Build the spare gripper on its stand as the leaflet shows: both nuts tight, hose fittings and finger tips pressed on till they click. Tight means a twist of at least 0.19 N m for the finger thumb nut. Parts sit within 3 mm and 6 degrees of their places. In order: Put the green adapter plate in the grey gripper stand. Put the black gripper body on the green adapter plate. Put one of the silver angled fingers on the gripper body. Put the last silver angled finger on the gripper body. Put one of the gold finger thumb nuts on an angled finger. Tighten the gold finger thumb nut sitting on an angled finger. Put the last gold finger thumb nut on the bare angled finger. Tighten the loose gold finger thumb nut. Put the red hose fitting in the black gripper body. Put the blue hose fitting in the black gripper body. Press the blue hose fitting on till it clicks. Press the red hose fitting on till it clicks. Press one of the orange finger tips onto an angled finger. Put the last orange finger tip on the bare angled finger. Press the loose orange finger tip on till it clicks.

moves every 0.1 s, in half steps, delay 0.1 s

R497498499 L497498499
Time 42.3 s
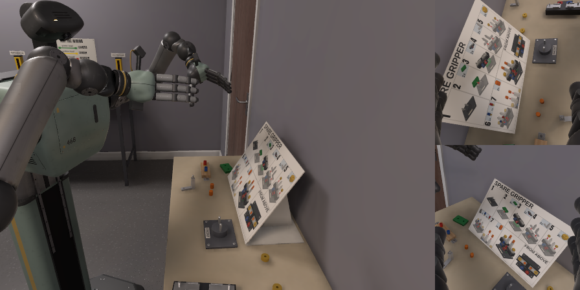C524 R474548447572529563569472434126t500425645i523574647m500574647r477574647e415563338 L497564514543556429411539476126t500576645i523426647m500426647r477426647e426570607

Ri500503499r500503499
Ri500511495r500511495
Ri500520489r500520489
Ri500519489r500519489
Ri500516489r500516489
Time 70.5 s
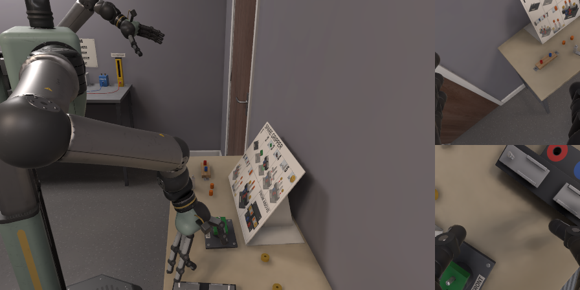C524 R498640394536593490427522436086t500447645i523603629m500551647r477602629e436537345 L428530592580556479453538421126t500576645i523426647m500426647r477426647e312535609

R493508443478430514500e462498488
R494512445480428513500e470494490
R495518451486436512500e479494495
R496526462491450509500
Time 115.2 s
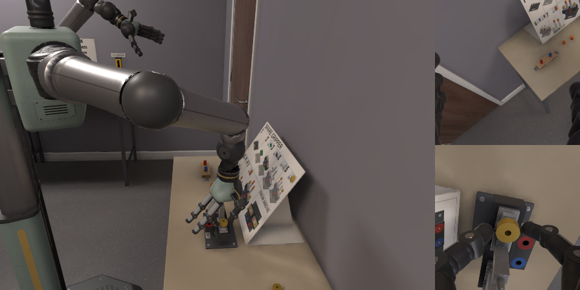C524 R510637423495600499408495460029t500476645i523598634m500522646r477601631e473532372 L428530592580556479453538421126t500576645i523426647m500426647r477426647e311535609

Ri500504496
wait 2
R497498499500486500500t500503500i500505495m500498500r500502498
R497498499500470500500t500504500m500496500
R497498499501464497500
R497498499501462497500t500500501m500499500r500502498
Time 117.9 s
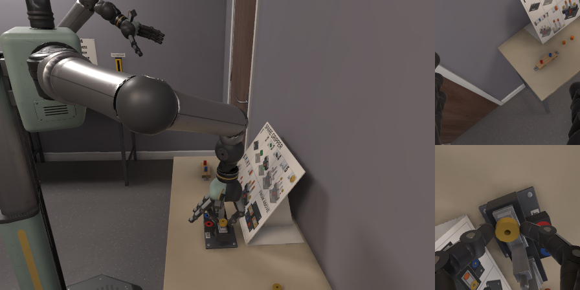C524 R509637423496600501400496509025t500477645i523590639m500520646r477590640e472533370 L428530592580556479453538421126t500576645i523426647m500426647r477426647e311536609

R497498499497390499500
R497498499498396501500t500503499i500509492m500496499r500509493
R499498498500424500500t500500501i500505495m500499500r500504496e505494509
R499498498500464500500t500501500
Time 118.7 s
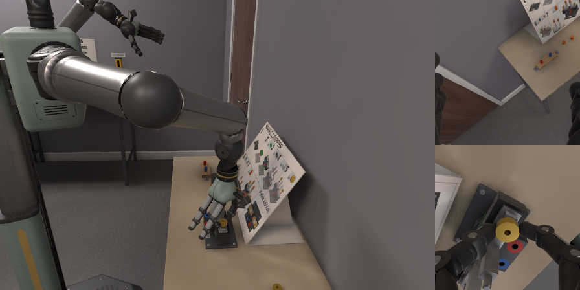C524 R509636423496600498417496444020t500480644i523597634m500518646r477598633e473532371 L428530592580556479453538421126t500576645i523426647m500426647r477426647e311535609

R500498500503612501500t500512496i500496503r500494504
R500498500500612500500t500509497m500487495
R497498499500610500500t500503499i500501499m500495499r500501499
R497498499500606500500t500499500i500502498m500501500r500504497
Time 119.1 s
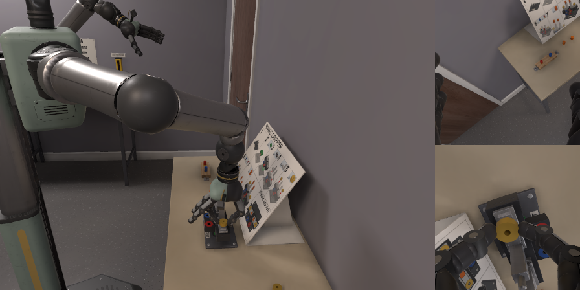C524 R509636423496600501403496523019t500480644i523592638m500517646r477591638e472533370 L428530592580556479453538421126t500576645i523426647m500426647r477426647e311535609

R497498499503576501500r500504497
R498498501502536499500t500499500i500502499
R497500499500474500500t500499500i500499501m500500499e507494505
R497498499498418501500t500498500i500500501m500501500
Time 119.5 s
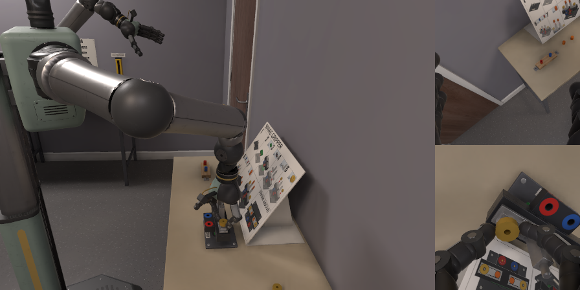C524 R509636423498600504430496572023t500478644i523594636m500519646r477595635e470534368 L428530592580556479453538421126t500576645i523426647m500426647r477426647e311535609

R497498499497394499500
R499498498499388498500m500501500
R500498500500388500500i500502499m500502500r500501499e509490513
R498498501500388500500t500501501i500509492m500500501r500507494
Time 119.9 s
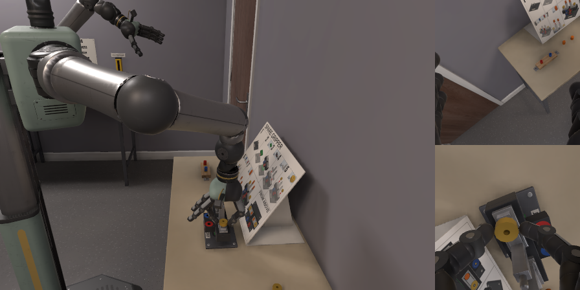C524 R509636423496600501401496509025t500477645i523593637m500520646r477595635e472533370 L428530592580556479453538421126t500576645i523426647m500426647r477426647e311535609

R497498499499390498500t500504501m500497501
R496500497499394498500t500503499i500506495m500495499r500504497
R499500498500424500500t500501500i500503497m500499500r500502498
R499498498500462500500t500503499i500501499m500496499e504492507
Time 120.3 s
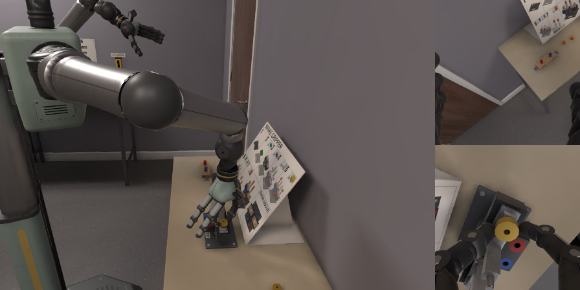C524 R509636423497600498425496434023t500478645i523602630m500519647r477602630e473532371 L428530592580556479453538421126t500576645i523426647m500426647r477426647e311535609

R497498499500526500500t500508498i500497503m500489497r500497503
R498498501500582500500t500513496i500494505m500482493r500495504
R497498499500606500500t500514495m500481492r500494505
R497498499502612499500t500512496i500494505m500482493r500494505
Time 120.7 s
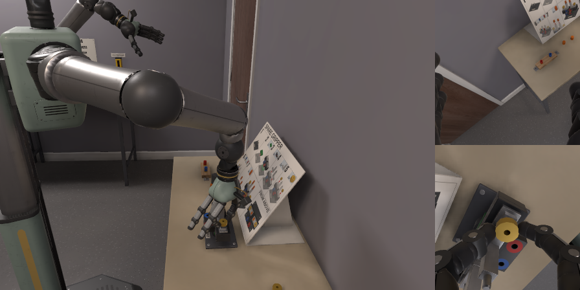C524 R509636423496600498418496443020t500480645i523600632m500518646r477600632e473532371 L428530592580556479453538421126t500576645i523426647m500426647r477426647e311536609

R497498499503612501500t500510496i500494505m500484494r500494505e495502491
R500498500501610502500t500507497i500495503m500489496r500496503
R500498500500610500500t500503499i500500499m500496499r500500499
R497498499500606500500t500499500i500504497m500500499r500504497
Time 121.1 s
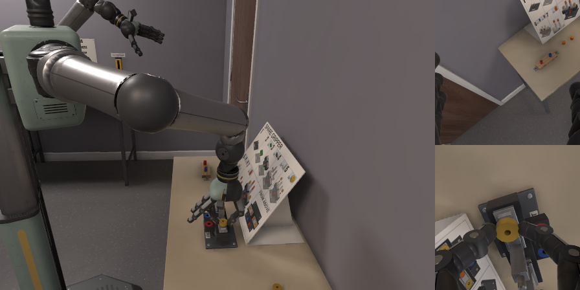C524 R509636423496600502403496523020t500480645i523593637m500518646r477593637e472533370 L428530592580556479453539421126t500576645i523426647m500426647r477426647e311535609

R498498501502578499500i500509493m500501500
R500498500500536500500t500499500i500508494
R496498497500474500500i500504497m500501500
R497498499500418500500t500497500i500503498m500503500r500501499e508494507
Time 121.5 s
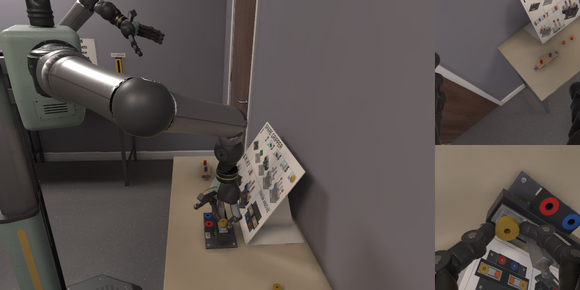C524 R509636424498600503430496572023t500479645i523596635m500519646r477597634e471534368 L428530592580556479453538421126t500576645i523426647m500426647r477426647e311535609

R497500499500394500500t500497500i500501499r500499500
R500498500499390498500i500501499r500501499
R497498499499390498500i500504497r500503497e511490512 Le499498503
R497498499499398498500m500501500r500505496
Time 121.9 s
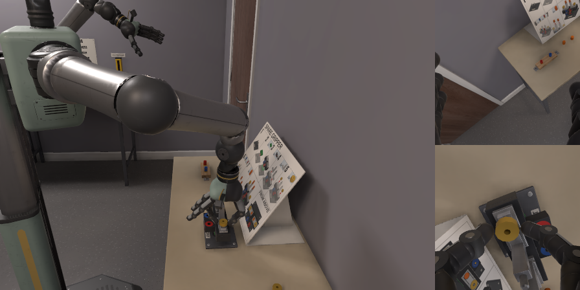C524 R509636423496600501400496509028t500476645i523597634m500522646r477597634e472533370 L428530592580556479453538421126t500576645i523426647m500426647r477426647e311535609

R499498498500436500500
Ri500503497r500503498
hold
hold
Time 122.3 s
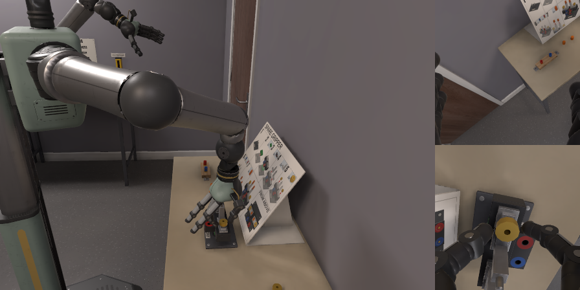C524 R509636423496600499408496460030t500475645i523601631m500523647r477602630e473532371 L428530592580556479453538421126t500576645i523426647m500426647r477426647e311535609

R497500499497454499500t500504500m500497500
R497500499497412499500t500505500m500495500r500501499
R498500501497424499500t500505500r500501499
R498498501500462500500t500503499i500499501m500496499
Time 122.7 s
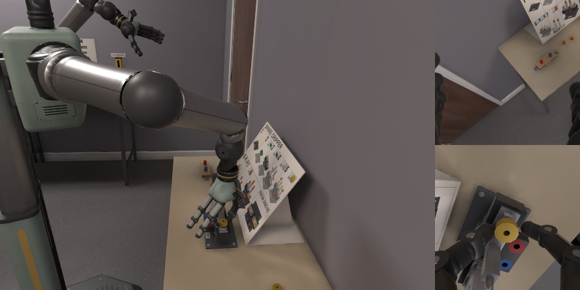C524 R509637423496600497425495434025t500478645i523602629m500521647r477602630e474532372 L428530592580556479453539421126t500576645i523426647m500426647r477426647e311535609

R497498499500526500500t500507497i500495504m500490496r500498501
R497498499502582499500t500511496i500494505m500483493r500495504e499498498 Le499498503
R497498499502608499500t500511496i500494505m500483493r500493505
R499498498501612502500t500512496i500494505m500483494r500495504
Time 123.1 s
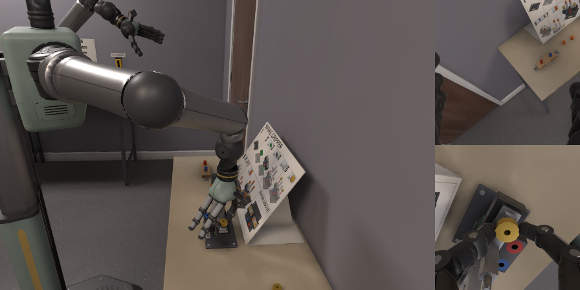C524 R509637423496600497418495443020t500480644i523599632m500517646r477597634e474532372 L428530592580556479453538421126t500576645i523426647m500426647r477426647e311535609

R499498498501612502500i500493505r500497502
R499498498500610500500t500509497i500496503m500487496
R497498499500610500500t500503499i500501499m500495498r500501499
R497498499502604499500t500499500i500504497m500500499e495500489
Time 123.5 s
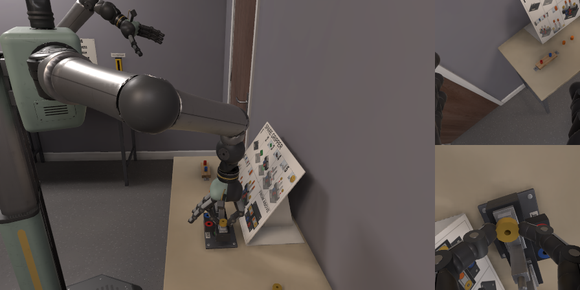C524 R509637423495600501403495523019t500481644i523592638m500517646r477590639e472533370 L428530592580556479453538421126t500576645i523426647m500426647r477426647e311535609

R497498499502578499500t500499500i500504497
R497498499501538502500t500499500m500501500
R497500499500474500500t500499500
R500498500500418500500t500498500m500502500
